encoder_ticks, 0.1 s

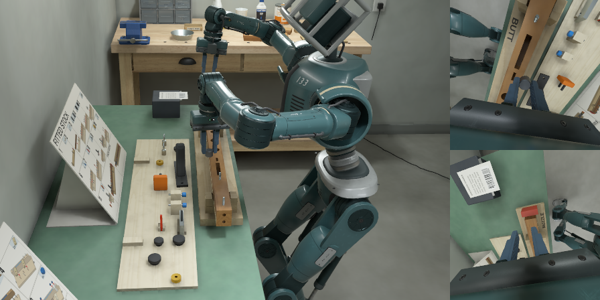R joints 115 81 -92 115 -77 102 -54, 373 -370 1082, 11 7 -99, -99 0 -11, 26. L joints 102 35 -93 113 -80 90 -3, 396 104 1004, 1 0 -100, 99 16 1, 23. Torso joints 380. Base. Camera 489 1491 1733, -9 -88 -47, -100 8 3
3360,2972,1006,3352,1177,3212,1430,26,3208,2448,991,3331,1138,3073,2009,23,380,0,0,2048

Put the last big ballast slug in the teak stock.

3360,2972,1006,3352,1177,3212,1430,26,3203,2357,1008,3321,1144,3066,2023,0,380,0,0,2048
